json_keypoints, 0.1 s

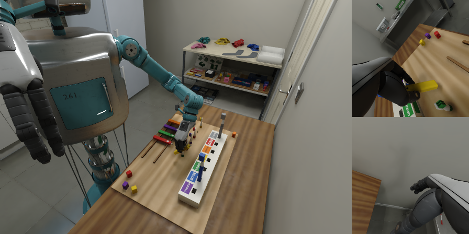R 564 -100 554, 0 0 -100, 100 0 0, 96, tips 15 -12 123, 21 106 124, 4 106 125. L 401 301 117, 10 5 -99, -46 89 0, 6, tips 15 -32 124, 16 -62 125, 7 -44 63. Base. Camera 840 -67 732, -64 47 -61, 58 82 3
{"right": {"points": [564.6, -100.5, 674.3, 506.4, -100.4, 554.3, 622.4, -100.4, 554.2], "thumb": [15.0, -12.0, 123.1], "index": [21.2, 105.6, 124.3], "middle": [4.0, 106.3, 125.3]}, "left": {"points": [389.4, 294.8, 235.9, 395.1, 313.1, 116.7, 407.4, 289.7, 116.7], "thumb": [15.2, -31.7, 124.2], "index": [16.4, -61.9, 125.3], "middle": [6.7, -44.2, 63.4]}, "base": [0.0, 0.0, 0.000]}

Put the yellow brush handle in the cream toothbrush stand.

{"left": {"points": [393.2, 310.9, 241.5, 418.1, 334.9, 126.2, 427.4, 317.2, 126.3], "thumb": [17.3, -49.5, 118.4], "index": [18.5, -45.3, 119.4], "middle": [6.6, -44.2, 63.2]}, "base": [-0.1, -0.3, 0.000]}
